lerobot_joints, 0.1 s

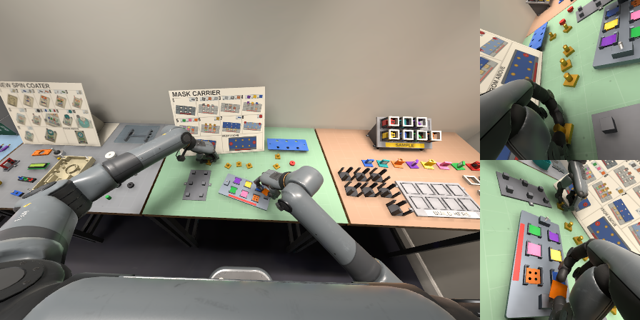R joints -3 33 -34 131 22 -70 6, 427 -93 40, 0 0 -100, 75 66 0, 9, tips 16 28 107, 25 63 109, 6 45 64, -13 42 57. L joints 39 50 -50 89 84 -52 -38, 596 163 9, 0 0 -100, -38 92 -1, 0, tips 17 -34 107, 25 -56 109, 6 -45 64, -13 -42 57. Torso joints 719. Base. Camera 125 2 618, 62 2 -78, 3 -100 0
{"right_j1.pos": -3.4, "right_j2.pos": 32.9, "right_j3.pos": -34.0, "right_j4.pos": 130.8, "right_j5.pos": 22.0, "right_j6.pos": -69.6, "right_j7.pos": 5.7, "right_grip.pos": 10, "right_thumb_x.pos": 16.4, "right_thumb_y.pos": 28.0, "right_thumb_z.pos": 107.5, "right_index_x.pos": 25.4, "right_index_y.pos": 62.8, "right_index_z.pos": 109.3, "right_middle_x.pos": 5.6, "right_middle_y.pos": 45.0, "right_middle_z.pos": 63.5, "right_ring_x.pos": -13.5, "right_ring_y.pos": 42.1, "right_ring_z.pos": 56.7, "left_j1.pos": 38.8, "left_j2.pos": 50.2, "left_j3.pos": -49.6, "left_j4.pos": 88.7, "left_j5.pos": 84.3, "left_j6.pos": -51.5, "left_j7.pos": -38.1, "left_grip.pos": 0, "left_thumb_x.pos": 17.0, "left_thumb_y.pos": -33.8, "left_thumb_z.pos": 106.8, "left_index_x.pos": 24.8, "left_index_y.pos": -56.5, "left_index_z.pos": 108.5, "left_middle_x.pos": 5.6, "left_middle_y.pos": -44.8, "left_middle_z.pos": 63.8, "left_ring_x.pos": -13.5, "left_ring_y.pos": -42.1, "left_ring_z.pos": 57.1, "t1.pos": 719.4, "forward.pos": 0.0, "left.pos": 0.0, "turn_left.pos": 0.0}

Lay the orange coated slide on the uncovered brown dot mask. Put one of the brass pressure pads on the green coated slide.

{"right_j1.pos": 0.9, "right_j2.pos": 34.2, "right_j3.pos": -37.4, "right_j4.pos": 129.2, "right_j5.pos": 29.9, "right_j6.pos": -68.7, "right_j7.pos": -2.3, "right_grip.pos": 0, "right_thumb_x.pos": 17.4, "right_thumb_y.pos": 33.3, "right_thumb_z.pos": 105.2, "right_index_x.pos": 24.4, "right_index_y.pos": 56.7, "right_index_z.pos": 106.5, "right_middle_x.pos": 5.6, "right_middle_y.pos": 44.5, "right_middle_z.pos": 63.8, "right_ring_x.pos": -13.4, "right_ring_y.pos": 42.2, "right_ring_z.pos": 56.6, "left_j1.pos": 38.8, "left_j2.pos": 50.2, "left_j3.pos": -49.6, "left_j4.pos": 88.7, "left_j5.pos": 84.3, "left_j6.pos": -51.6, "left_j7.pos": -38.1, "left_grip.pos": 0, "left_thumb_x.pos": 18.3, "left_thumb_y.pos": -38.3, "left_thumb_z.pos": 104.8, "left_index_x.pos": 24.8, "left_index_y.pos": -52.3, "left_index_z.pos": 106.2, "left_middle_x.pos": 5.6, "left_middle_y.pos": -44.9, "left_middle_z.pos": 63.8, "left_ring_x.pos": -13.3, "left_ring_y.pos": -41.8, "left_ring_z.pos": 57.2, "t1.pos": 719.4, "forward.pos": 0.0, "left.pos": 0.0, "turn_left.pos": 0.0}
